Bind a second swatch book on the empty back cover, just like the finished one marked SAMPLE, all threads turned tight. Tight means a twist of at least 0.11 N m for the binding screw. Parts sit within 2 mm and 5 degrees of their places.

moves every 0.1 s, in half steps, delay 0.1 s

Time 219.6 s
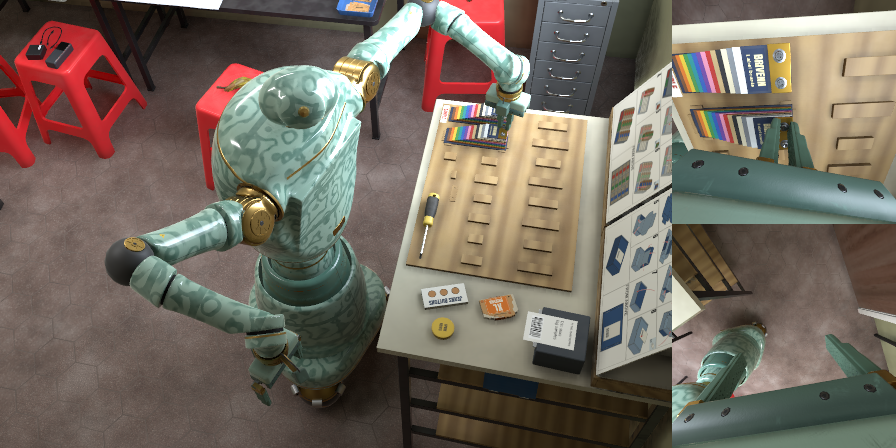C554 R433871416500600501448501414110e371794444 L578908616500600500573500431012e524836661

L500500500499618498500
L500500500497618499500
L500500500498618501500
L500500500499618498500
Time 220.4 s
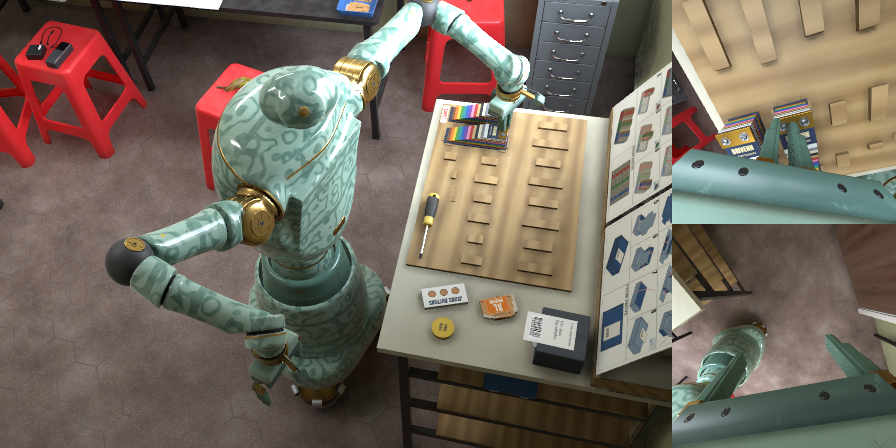C554 R433871416500600501448501414110e371794444 L578909616500600499425500434012e524836661

hold
hold
L500500500500502500510
L500500500500502500505
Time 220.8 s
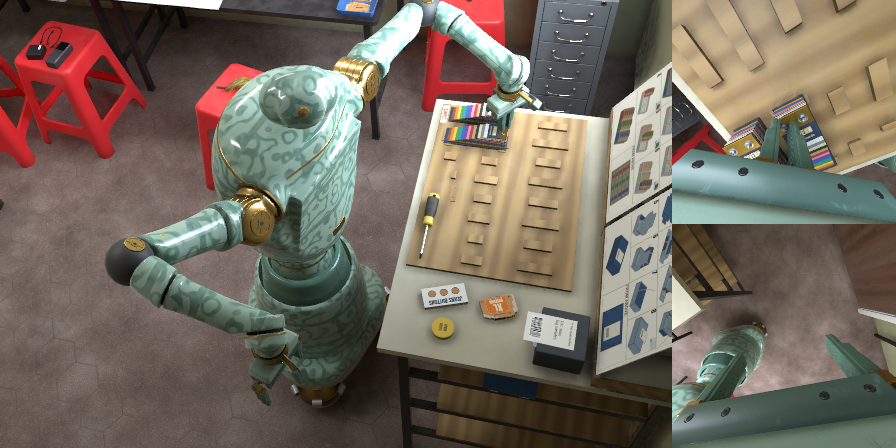C554 R433871416500600501448501414110e371794444 L578909616500600499416500445017e524836661

hold
hold
L498498501500500500509
L498494501
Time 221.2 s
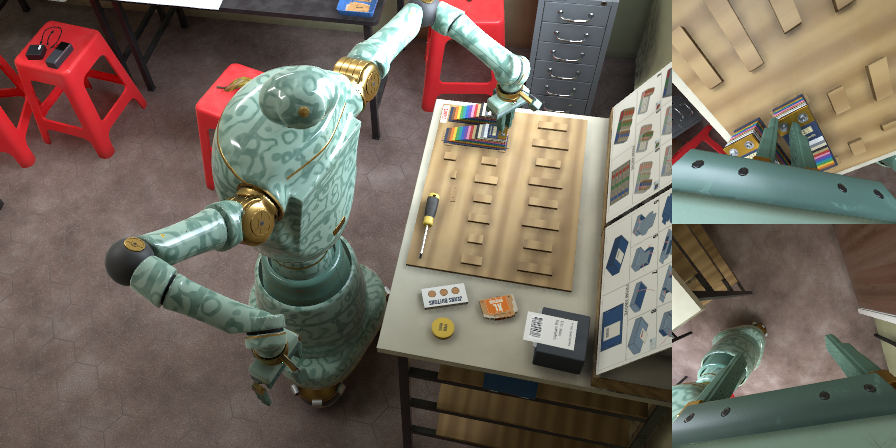C554 R433871416500600501448501414110e371794444 L578909616500600499416500445018e524836661

L498488501500500500530
L496480500500498500500
L490472498500496500500
L479476500500474500500
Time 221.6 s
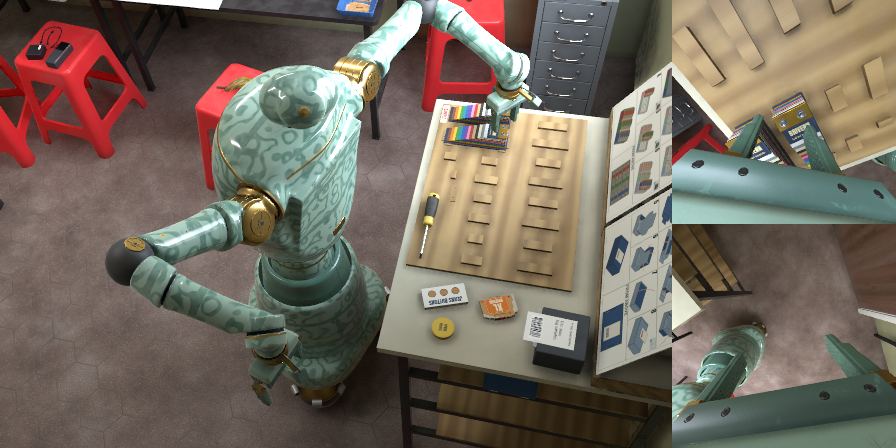C554 R433871416500600501448500414110e371794444 L577905616500600499417500444057e523832661

L470484500500446500500
L465492498500430500500e488454502
L466498500500428500500e490460498
L469498501500436500500
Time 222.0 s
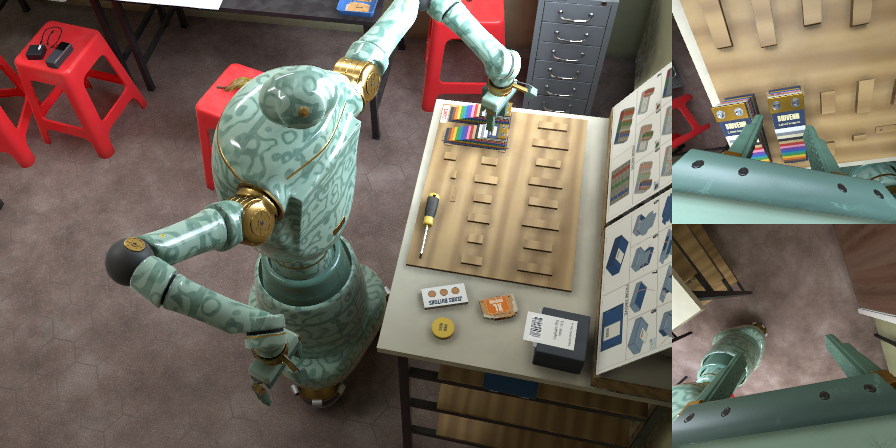C554 R433871416500600501448500414110e371794444 L570903615501600500452500413057e520821662

L470500500500448500500
L481500499500468500500
L493498499
hold
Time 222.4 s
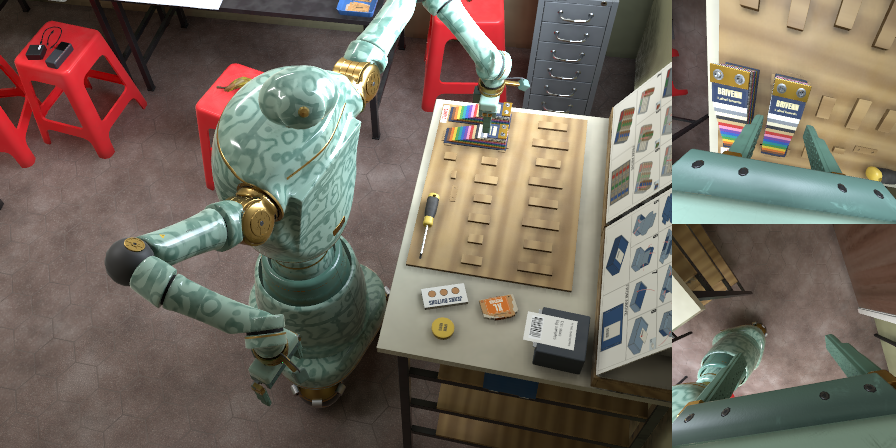C554 R433871416500600501448501414110e371794444 L566903615501600500475500403057e519816661

hold
hold
R498492501e502484504 L498492501e498496501
R498478501e506462508 L498478501e497486504
R498462501499500498500e507446510 L498462501e495478507
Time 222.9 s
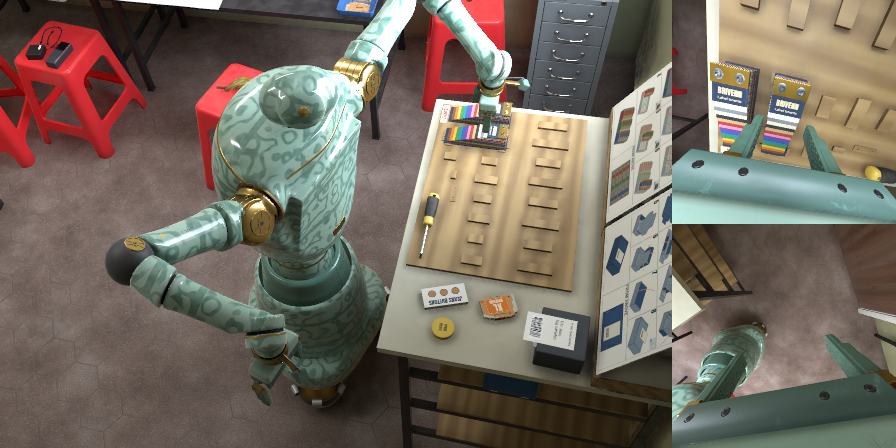C554 R433870416500600501448501414110e371790445 L566901615501600500475500403057e519814661

R498450501e506440511 L498452501e493472508
R498448501e504442507 L500448500e492470506
R498454501e502450504 L500454500e495474507
R500460500e502456499 L500460500e495480507
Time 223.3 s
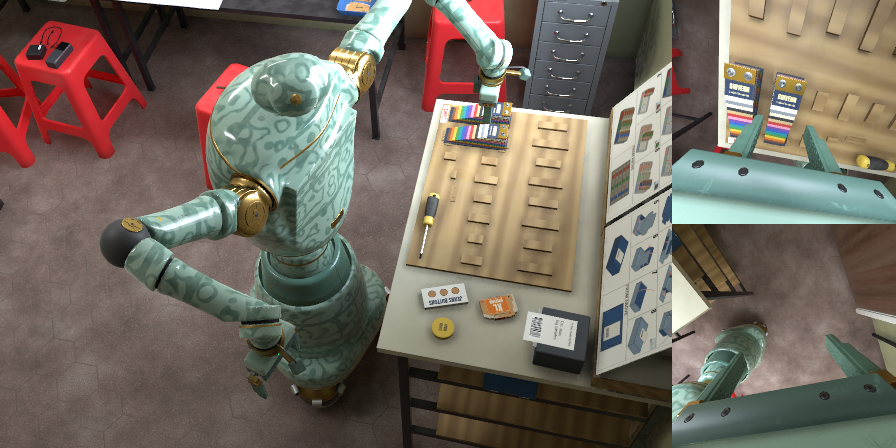C554 R433859416500600501448501414110e372778447 L566891615501600500475500403057e517808663

R500460500e502456499 L500460500e495480507
R500460500e501458497 L500460500e495482507
R500460500e501458497 L500460500e495484507
R502462499e503458496 L500464500e497490506
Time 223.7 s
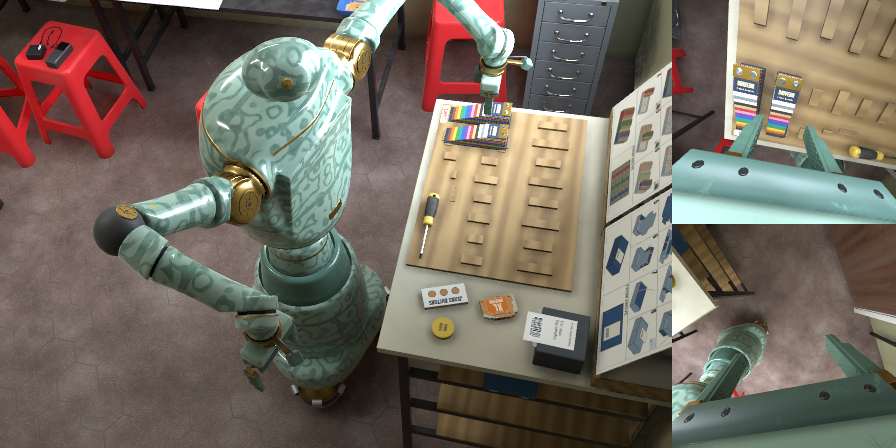C554 R433852416500600501448501414110e372771447 L566883615501600500475500403057e517805664

R502472499e505462493 L500474500e497500506
R500488500501500502500 Le499504503
hold
hold
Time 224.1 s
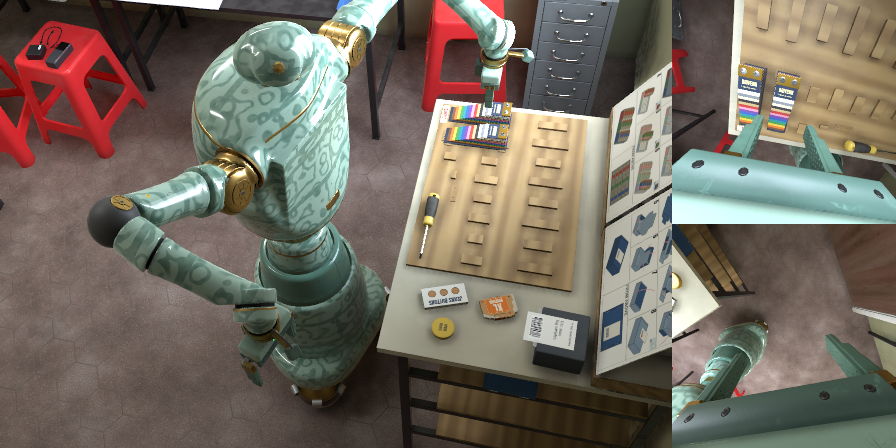C554 R433846416499600501448501414110e374763446 L566878615500600500475500403057e516805665

hold
hold
L494500492500488500500
L484506479500472500500
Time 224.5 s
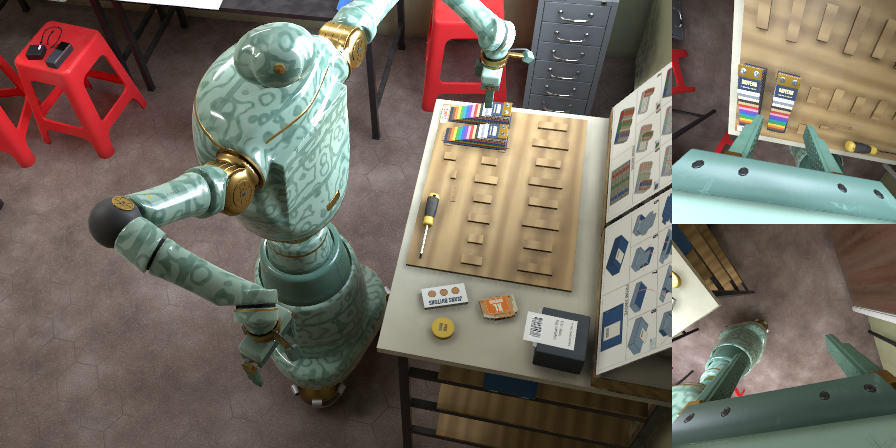C554 R433846416499600501448501414110e373763446 L566878615500600500475500403057e516804665

L467516456496452502500
R500500500 L452522435493436504500
L442528422488430507500
L440530417481430510500
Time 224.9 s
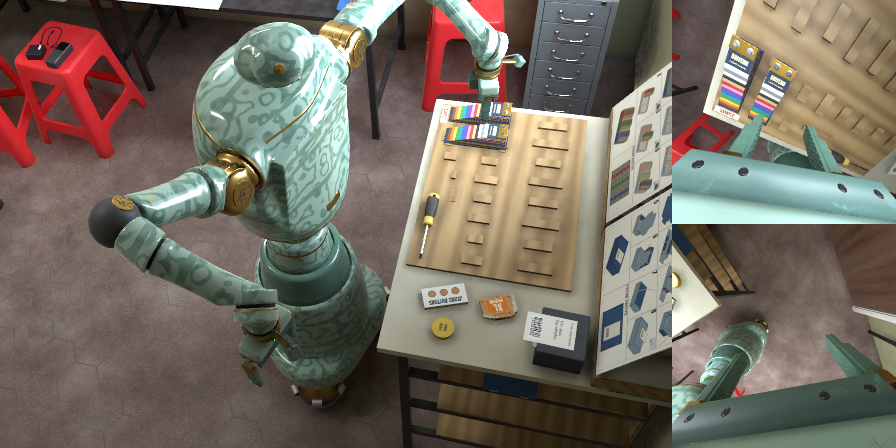C554 R433846416499600501448501414110e374763446 L558882604499600496515496401057e517816664

L439532415476432515500
L438534413475434518500
L439536415477438521500
L437536416476440524500
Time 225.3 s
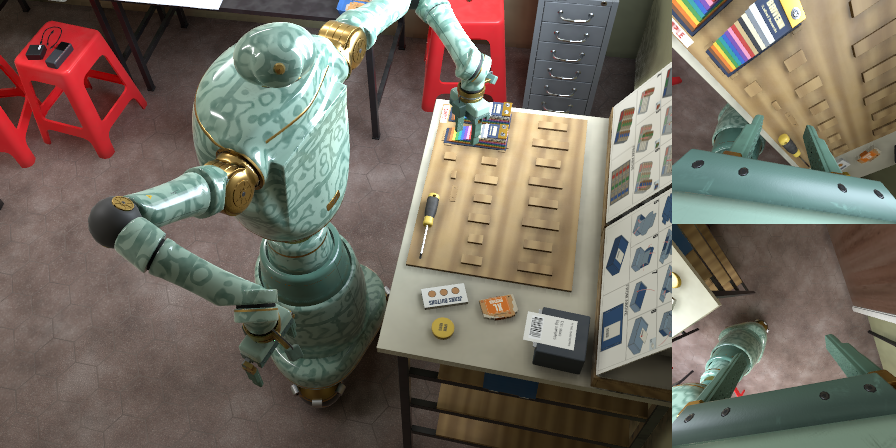C554 R433846416499600501448501414110e374763446 L545889585494597478562486423057e517829662

L438538418476444527500
L440540417475446529500e476578481
L441544420477452528500e467586477
L444546425478458527500
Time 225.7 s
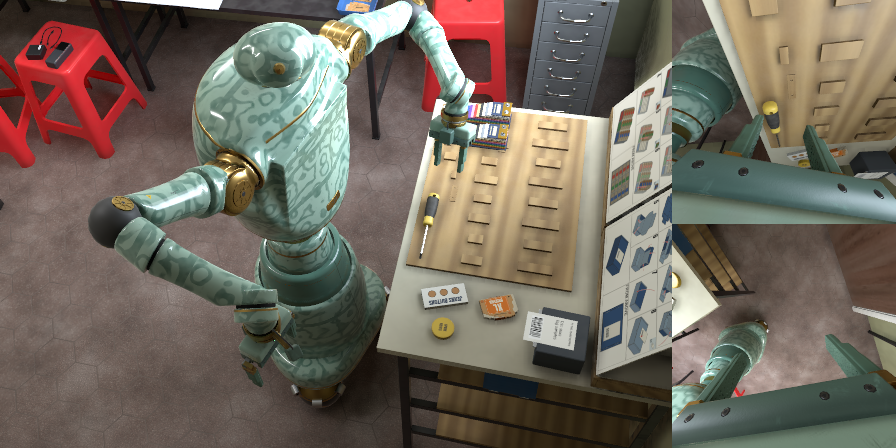C554 R433846416499600501448501414110e374763446 L532898567489590457590491457057e512845658

L453546437482470521500
L463544452487484514500
L479536473494494506500
L491524487
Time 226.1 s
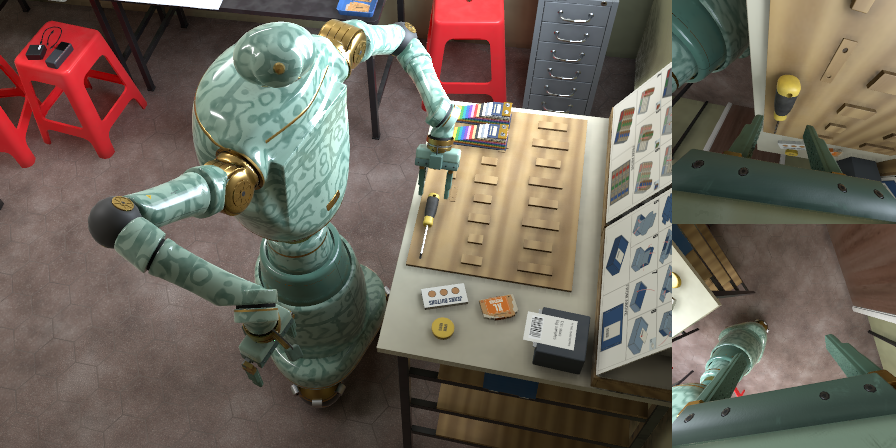C554 R433846416499600501448501414110e374763446 L523908554486582445597500475057e506858653

L495514496
L497508499
hold
hold
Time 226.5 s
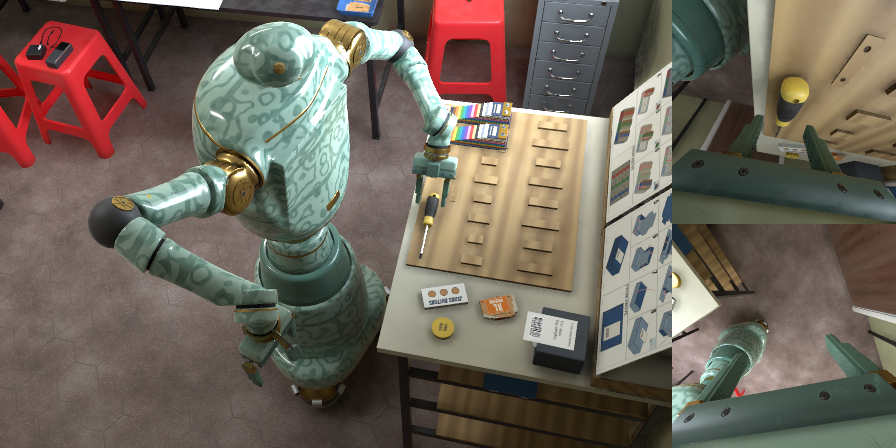C554 R433846416499600501448501414110e374763446 L522911553486582445597500475057e505860652

hold
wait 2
L502510504
L504520507
L501526506
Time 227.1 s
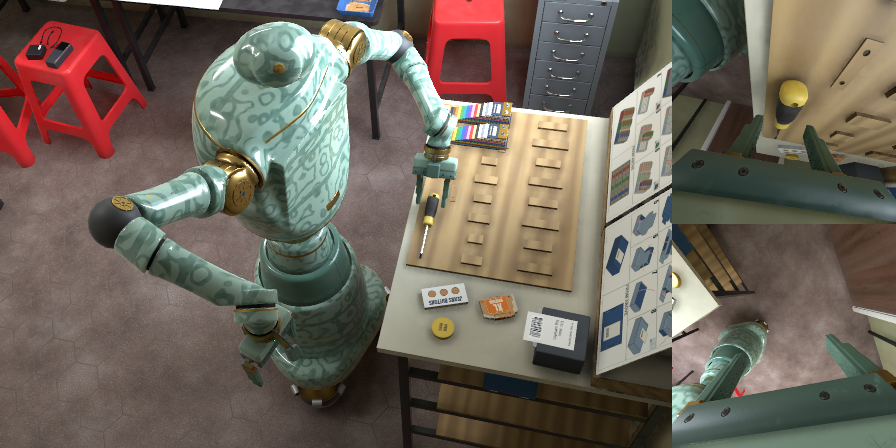C554 R433846416499600501448501414110e374763446 L522912554486582445597500475057e505860652

L499528503
L500524500
L500518500
L500512500
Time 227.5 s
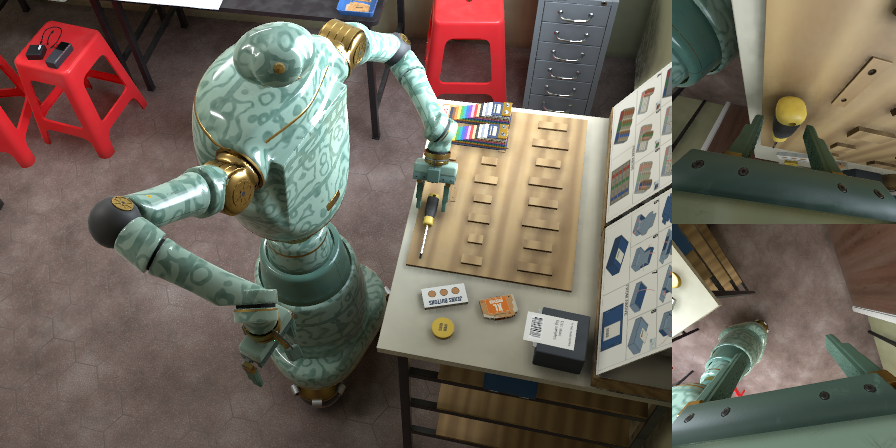C554 R433846416499600501448501414110e374763446 L522918554486582445597500475057e503862651

hold
hold
L500500500500500500460
L500500500500500500460e493504499
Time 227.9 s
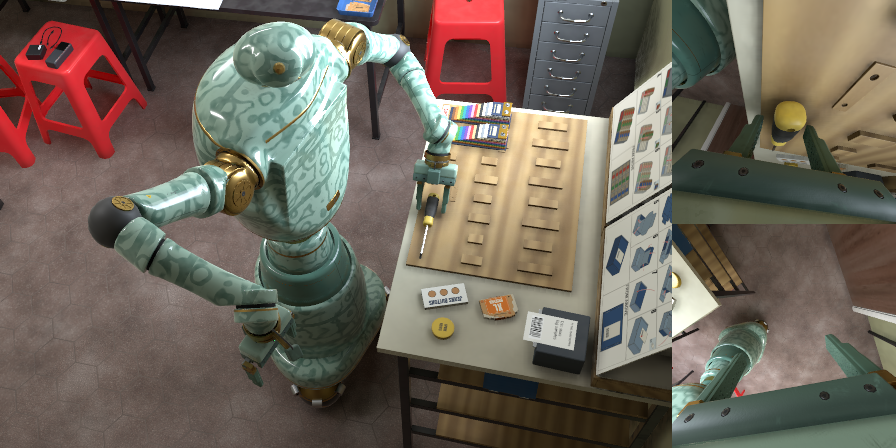C554 R433846416499600501448501414110e374763446 L522919554486582445597500475042e502862651

L498500501498500501460
L498500501500500500490
L500500500500500500490
L500498500500500500490
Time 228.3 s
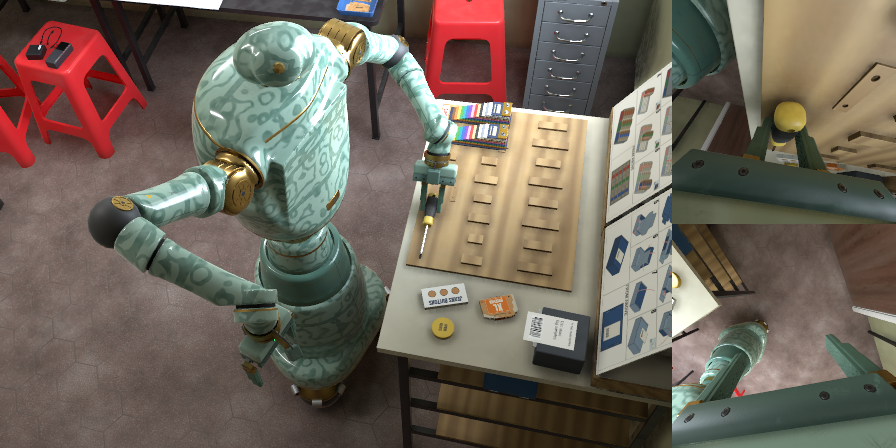C554 R433846416499600501448501414110e374763446 L522919554486582445597500475033e502863651

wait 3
L500500500
hold
hold
L505484504501500497500
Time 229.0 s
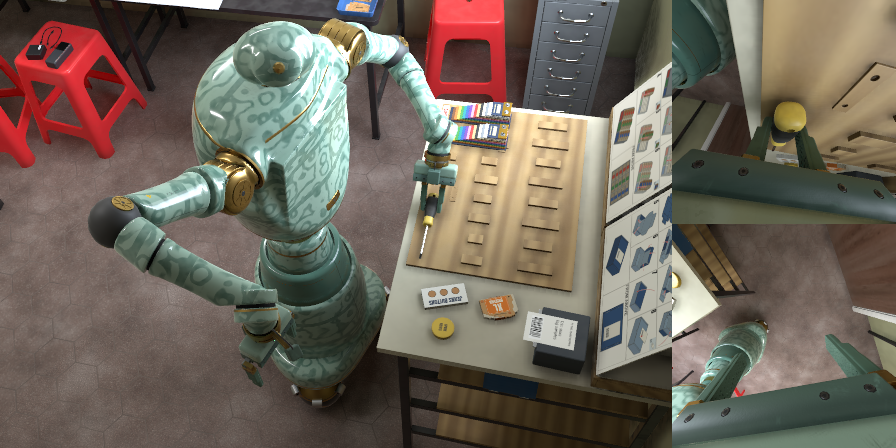C554 R433846416499600501448501414110e374763446 L522919554486582445597500475033e502863650

L515466510503500494500
L536446521508504482500
L558432532513508468500
L574426540517514459500
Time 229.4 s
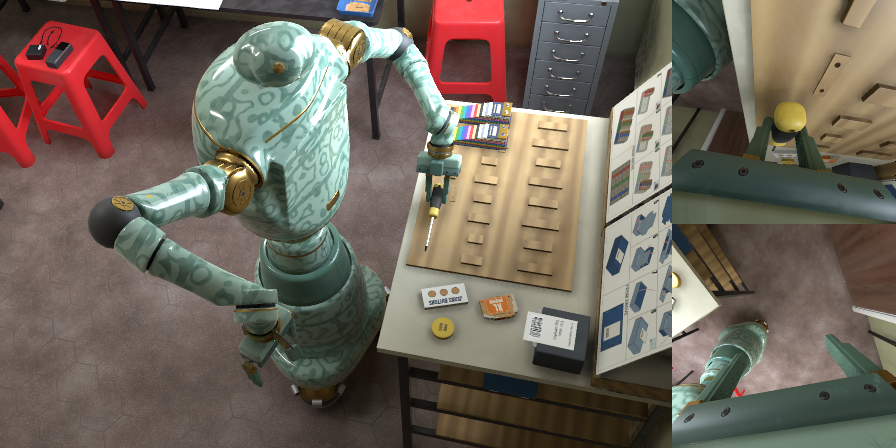C554 R433846416499600501448501414110e374763446 L530908559496587450595488472033e507855654

L580428543520518457500e537444519
L581428545522522456500e533444514
L582426547524524456500e530442514
L578426549527526454500
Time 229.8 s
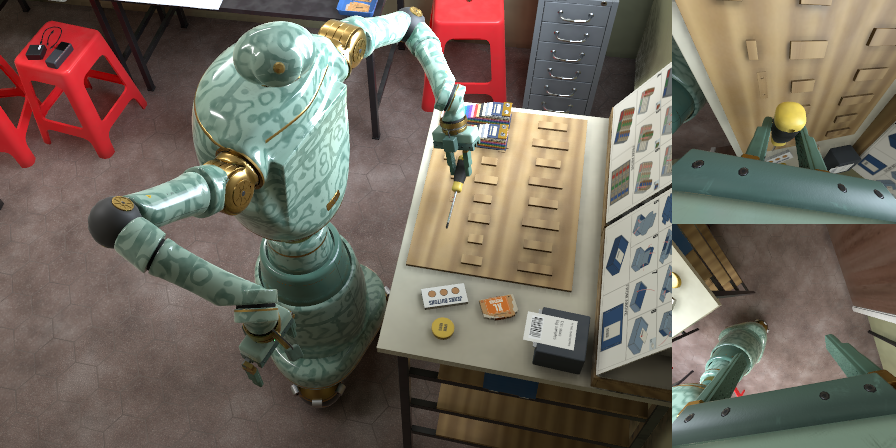C554 R433846416499600501448501414110e374763446 L545895568516591462584467456033e513845657

L578422549531528452500
L571424548535528454500
L565426549537530455500
L558430549542530455500
